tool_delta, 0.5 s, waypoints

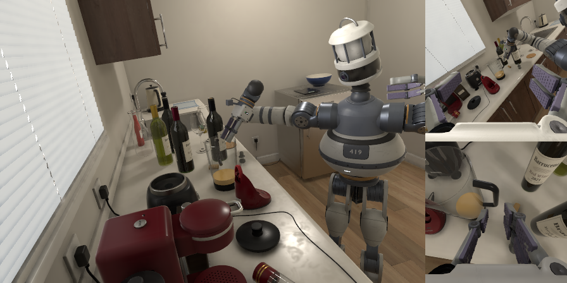R 9 384 1061, -60 76 -25, -33 5 94, 30. L 486 202 790, -89 7 45, 43 43 79, 120. Camera 1451, -5 35 94, 99 15 0

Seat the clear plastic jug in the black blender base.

R511499574500535499500 L500500500
